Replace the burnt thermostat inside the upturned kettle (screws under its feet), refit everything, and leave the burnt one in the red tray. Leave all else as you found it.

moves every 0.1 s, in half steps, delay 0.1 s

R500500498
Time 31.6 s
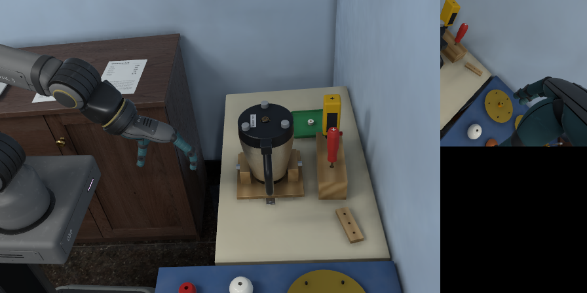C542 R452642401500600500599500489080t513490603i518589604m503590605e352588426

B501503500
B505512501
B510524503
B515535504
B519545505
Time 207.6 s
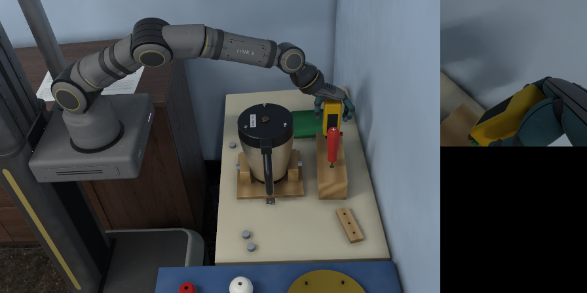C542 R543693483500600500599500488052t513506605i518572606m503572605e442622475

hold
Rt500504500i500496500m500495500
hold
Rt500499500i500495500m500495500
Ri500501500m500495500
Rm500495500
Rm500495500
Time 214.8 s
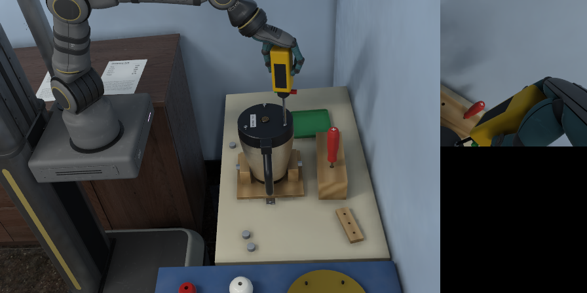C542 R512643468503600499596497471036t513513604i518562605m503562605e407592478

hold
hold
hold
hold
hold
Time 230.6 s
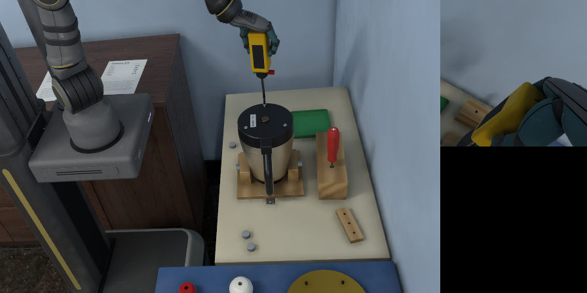C542 R501642490507599510596497471036t512513605i518562605m504562605e394588489

R500508500
R500512500
R500514498
hold
R502516498t504534489
hold
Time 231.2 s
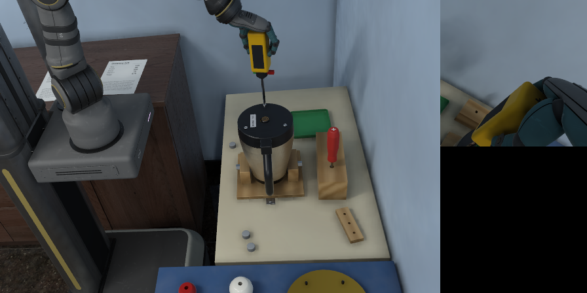C542 R501642490507599510596496471035t513513605i518562605m504562605e394588489

hold
hold
R502516498
hold
R502518498
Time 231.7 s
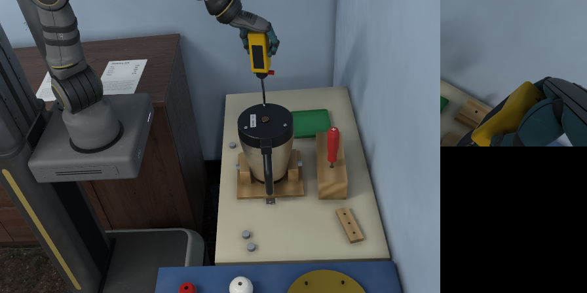C542 R501643490507599509596496471035t514513605i518561605m504562605e395588489

hold
hold
hold
hold
hold
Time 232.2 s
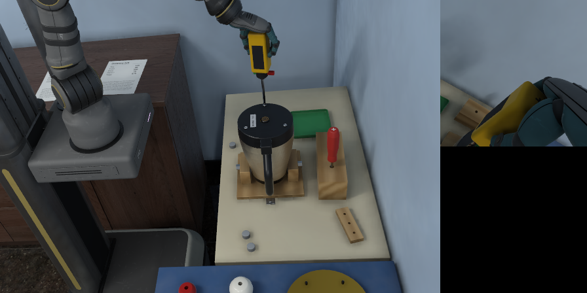C542 R501643490507599510596496471035t514513605i518561605m504562605e395588489

hold
hold
hold
hold
hold
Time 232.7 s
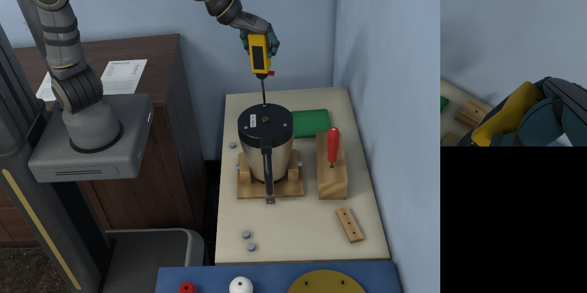C542 R501643490507599510596496471035t514513605i518561605m504562605e395588489

hold
hold
hold
hold
hold
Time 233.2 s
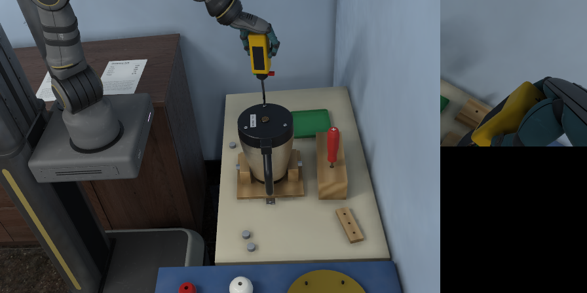C542 R501643490507599510596496471036t513513605i518561605m504562605e395588489

hold
R500510498
hold
Rt511534489
hold
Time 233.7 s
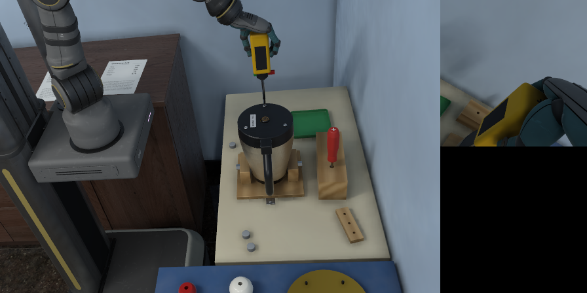C542 R501643491507599510596496473035t505514604i519560605m505564606e395588489

Rt516534489m498482494
hold
R499508494500502502500
R499504494500494502500t517534488
R499500494500486502500
R501500494498476502500t518535488
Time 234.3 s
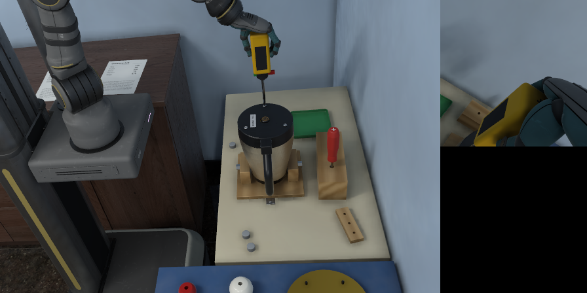C542 R501643490506599511597496476036t507514604i519560605m504564606e395588489

R501498496498470500500
R500498498500464500500
R500496498502464500500m500484495
R500494500502464500500
R502492500502470500500
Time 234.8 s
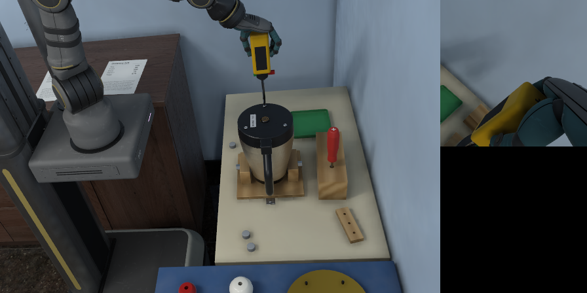C542 R501643490503599511600497499036t515513604i518561605m503562605e396589487

R500488500500478500500
R500486500500486500500t506535488m500488496
hold
hold
Rt499534488i500477492
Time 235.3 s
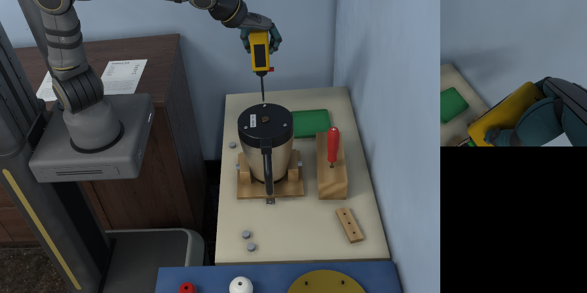C542 R501642490502599511599496512034t523513604i517561605m503559605e397589485

R500498498502500500500t496534489
hold
hold
Rt496534489
hold
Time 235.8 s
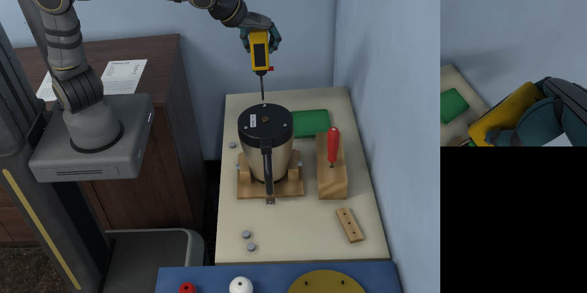C542 R501642490502599512599496512034t521513604i517561605m503559605e397589485

R500490498
R504482499t496534489m501489496
R523472494
R548470490500502500500
R576482483500510500500
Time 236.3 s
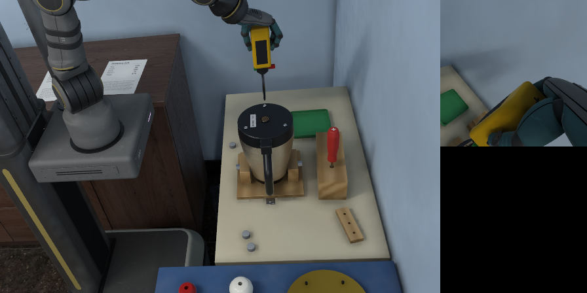C542 R503639490502599512599496512035t517513605i518561605m503560605e398589484

R593502478500520500500
R600532477500532500500t498534489
R598556477500538498500
R593580480498534498500
R588592483498524498500
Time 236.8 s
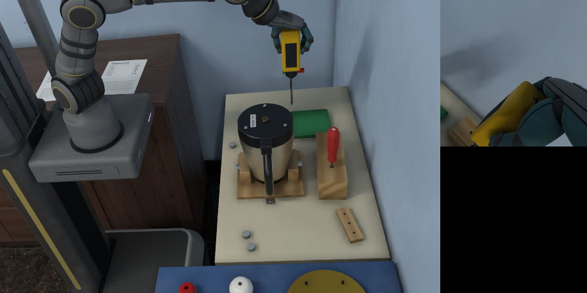C542 R521643485503599511600497496035t515513605i518561605m503561605e413595475

R586602487
R583606490
R577602491t500534488m501486495
R566594493
R552576495
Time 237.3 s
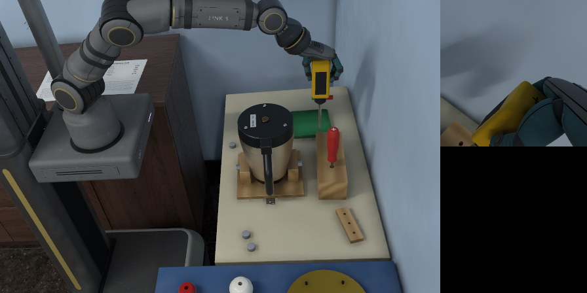C542 R538663483505599510599497488035t514513605i518561605m503561605e430606474

R535560496
R521536498
hold
hold
hold
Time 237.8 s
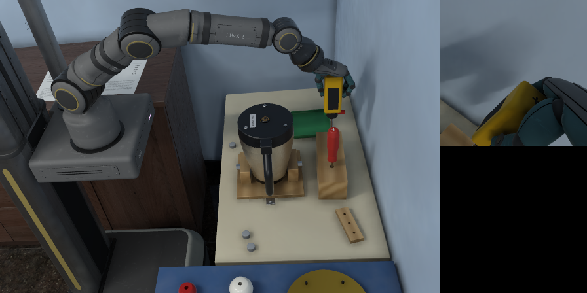C542 R544673482505599510599496488036t513513604i518561605m503561605e437615474

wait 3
R498496500
hold
hold
R498504512
R497510520
R496514522
R498516512
R499516504
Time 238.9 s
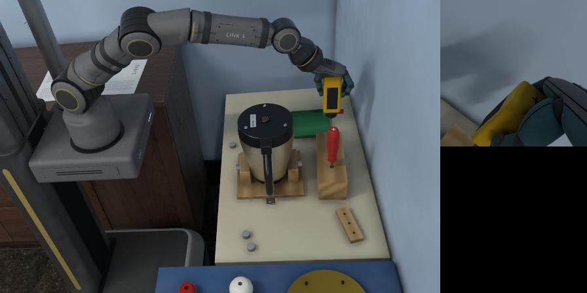C542 R543675485505599510599496488036t513513604i518561605m503561605e438615475

R500516500
hold
R498506500
hold
hold
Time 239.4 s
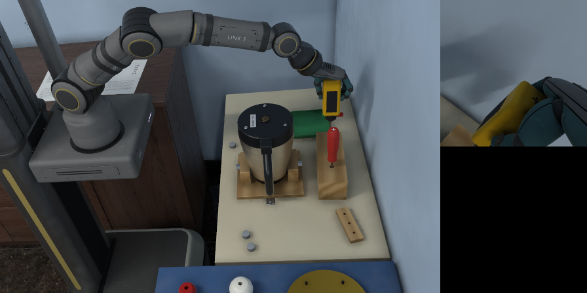C542 R543678485505599510599496488036t513513604i518561605m503561605e438615475

hold
hold
R499506494504500501500
R498516489506500499500
R499530486508500499500
R499538486508500499500
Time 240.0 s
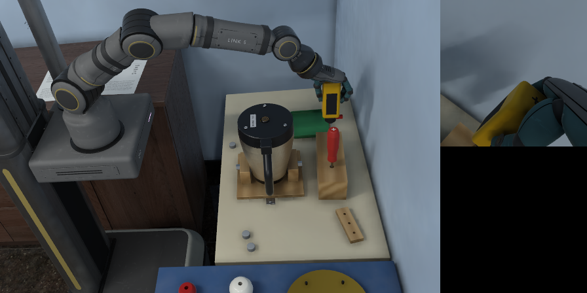C542 R543680485505599512599496488036t513513604i518561605m503561605e438616474

R498542489504500501500t503535489i499478493
R499544494496500499500
R498540498487500502500
R500534502482500501500
R500528502479502502500
